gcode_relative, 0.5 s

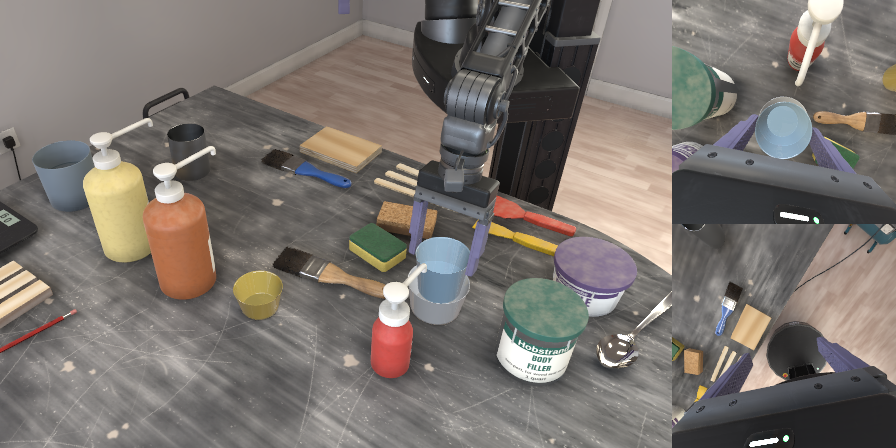R 389 43 1062, 0 0 -100, 0 -100 0, 110. L 320 697 866, 9 11 -99, 76 -65 0, 87. Camera 591 1384 1502, -11 -77 -62, -99 14 0

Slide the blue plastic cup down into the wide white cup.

T2 G91 G1 X0.7 Y0.6 Z-33.6 A-0.1 B0.1 C0.0 S100.6
